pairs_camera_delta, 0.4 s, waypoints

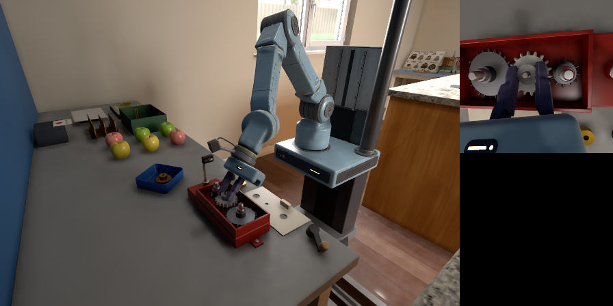R -16 97 624, -50 86 -9, -66 -31 69, 22. Camera 1214, -1 -91 -42

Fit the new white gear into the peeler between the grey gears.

position x=+3 y=+0 z=+1 rotation rx=+0.1 ry=+14.2 rz=+6.5 grip=-10
